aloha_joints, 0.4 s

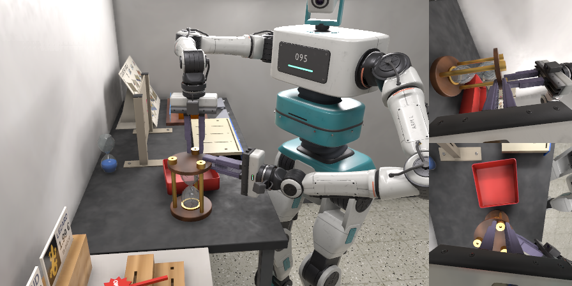R joints 95 23 -92 89 -85 90 -166, 482 -77 185, 0 0 -100, -79 61 0, 24. L joints 46 47 -85 106 -125 -16 88, 472 -24 161, 45 -89 0, 0 0 100, 10. Torso joints 390. Base. Camera 977 748 645, -51 -75 -42, -83 56 0
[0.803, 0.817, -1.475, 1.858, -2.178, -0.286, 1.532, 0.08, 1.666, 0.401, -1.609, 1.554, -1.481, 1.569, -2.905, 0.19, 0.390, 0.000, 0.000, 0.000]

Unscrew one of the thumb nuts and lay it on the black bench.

[0.802, 0.818, -1.474, 1.859, -2.178, -0.286, 1.529, 0.01, 1.668, 0.401, -1.611, 1.554, -1.479, 1.566, -2.704, 0.27, 0.390, 0.000, 0.000, 0.000]
